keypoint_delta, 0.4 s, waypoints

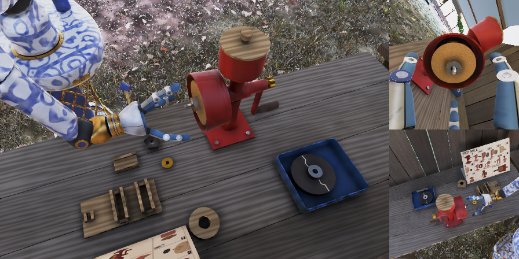R -51 563 429, 95 -1 32, 28 -49 -83, 142, tips 0 -82 147, 71 41 147, -70 41 146. Base. Camera 734, 0 84 54, 100 1 0

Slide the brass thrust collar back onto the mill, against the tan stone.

R488492492497509484498525526t500515499i488493500m513492500 B500501500
